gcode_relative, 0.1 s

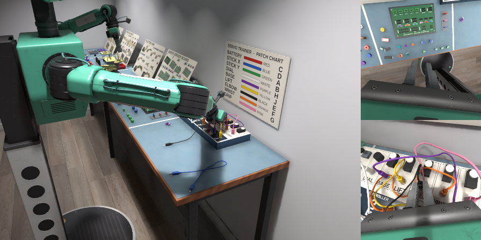R 737 -161 63, 64 32 -70, 44 -90 0, 10. L 410 396 343, 13 -21 -97, -33 -93 16, 19. Base. Camera 26 -1152 669, 40 80 -44, 90 -44 0

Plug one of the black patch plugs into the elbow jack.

T1 G91 G1 X0.0 Y0.0 Z0.0 A0.0 B0.0 C0.0 S0.0
